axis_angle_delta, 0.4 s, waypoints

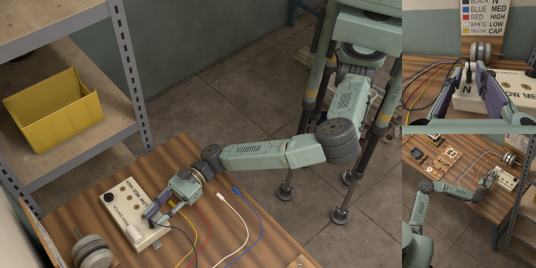R 901 -334 70, 96 -25 -10, -25 -97 0, 28. Camera 1270 64 1042, -54 -34 -77, -49 87 -4

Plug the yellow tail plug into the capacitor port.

position: -4.9 1.3 2.1; rotation: -0.41 0.72 0.56 18.5
